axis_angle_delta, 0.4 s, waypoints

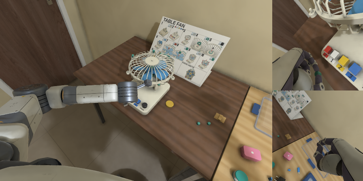R 279 -451 425, 0 0 -100, 100 0 0, 0, tips 33 78 94, 29 110 121, 5 41 64, -10 38 59, -22 37 54. L 474 202 72, 0 0 -100, -66 -75 0, 2, tips 18 -34 106, 19 -57 109, 7 -45 63, -10 -41 57, -21 -41 52. Base. Head 17 50. Camera 123 22 630, 61 18 -77, 29 -96 0

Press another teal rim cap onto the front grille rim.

right position: 0.0 0.0 0.0; rotation: -0.74 0.21 -0.64 0.1; middle: 0.0 0.0 0.0; ring: 0.0 0.0 0.0; little: 0.0 0.0 0.0
left position: 1.6 0.1 9.8; rotation: -0.01 -0.03 -1.00 5.9; gripper: 0.0; thumb: 0.0 -0.7 -0.3; index: 0.1 0.9 -0.5; middle: 0.0 0.0 0.0; ring: 0.0 0.0 0.0; little: 0.0 -0.1 -0.1
base: 0.0 0.0 0.0
